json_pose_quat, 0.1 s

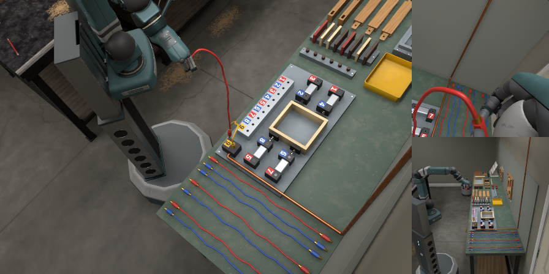R 304 -351 1355, 18 6 -98, 29 -96 -1, 2, tips 15 34 107, 19 57 110, 6 45 63. Base. Camera 327 -1014 2100, -3 50 -87, 96 -22 -16
{"arm": {"position": [0.304, -0.351, 1.355], "rotation": [0.017, -0.984, -0.148, -0.094], "gripper": 0.002, "thumb": [0.015, 0.034, 0.107], "index": [0.019, 0.057, 0.110], "middle": [0.006, 0.045, 0.063]}, "base": [0.000, 0.000, 0.000]}

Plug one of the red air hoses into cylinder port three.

{"arm": {"position": [0.340, -0.317, 1.356], "rotation": [0.031, -0.975, -0.198, -0.091], "gripper": 0.000, "thumb": [0.019, 0.058, 0.090], "index": [0.025, 0.029, 0.085]}}
